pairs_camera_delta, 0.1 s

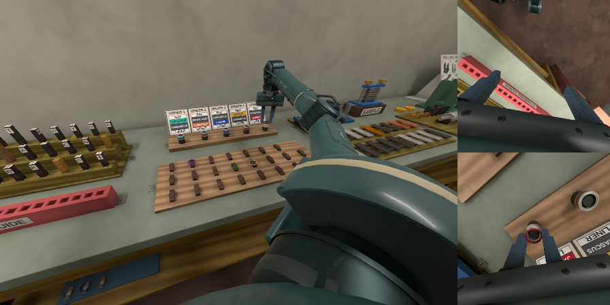R 175 -149 707, 0 82 58, -100 -4 5, 27. L -426 82 101, 0 82 57, -67 42 -61, 110. Base. Head -48 35. Camera 333, 0 -82 -57

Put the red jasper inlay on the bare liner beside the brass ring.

R: position x=+0 y=+6 z=+4 rotation rx=+0.0 ry=+0.0 rz=+0.0 grip=-2 | L: position x=+0 y=+0 z=+0 | base forward=+0 left=+0 turn_left=+0.0
